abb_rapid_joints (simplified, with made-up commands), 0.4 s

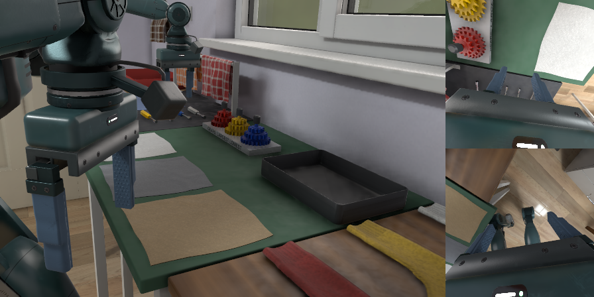R joints 89 39 -81 127 -86 97 -92, 334 -113 130, 0 0 -100, 0 -100 0, 110. L joints 64 128 -77 106 103 -78 -71, 160 612 117, -1 0 -100, -77 -64 1, 52. Torso joints 268. Base. Camera 530 -422 327, -21 92 -32, 97 23 3
T_ROB_R: MoveAbsJ [88.9,39.2,-81.4,126.8,-85.9,96.8,-92.2], v10, fine, tool0;
T_ROB_R: g_MoveTo 110.0;
T_ROB_L: MoveAbsJ [63.8,127.8,-77.2,105.9,102.9,-78.3,-71.5], v10, fine, tool0;
T_ROB_L: g_MoveTo 52.5;
Set_torso [267.5];
Set_base [0.0,0.0,0.0];

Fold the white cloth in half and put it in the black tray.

T_ROB_L: MoveAbsJ [64.4,131.2,-78.6,109.3,103.2,-77.5,-71.8], v60, fine, tool0;
